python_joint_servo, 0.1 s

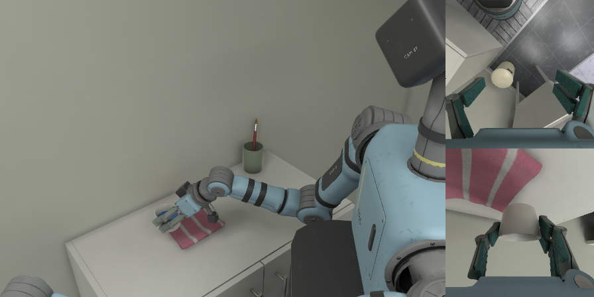R joints 15 18 94 6 -66 18, 529 -350 88, 68 -19 -71, 27 96 0, 69. L joints 65 0 45 0 -110 0, 552 211 191, 0 0 -100, 0 100 0, 120. Torso joints 394. Camera 246 520 871, 12 -84 -53, -99 -13 -2
right.servo_j([0.254, 0.317, 1.648, 0.096, -1.147, 0.308])
right.gripper.move(0.069)
left.servo_j([1.142, 0.000, 0.779, 0.001, -1.921, 0.000])
left.gripper.move(0.120)
torso.move(0.394)

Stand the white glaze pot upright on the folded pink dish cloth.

right.servo_j([0.179, 0.431, 1.701, 0.146, -1.141, 0.411])
right.gripper.move(0.060)
left.servo_j([1.140, -0.001, 0.783, -0.001, -1.923, 0.001])
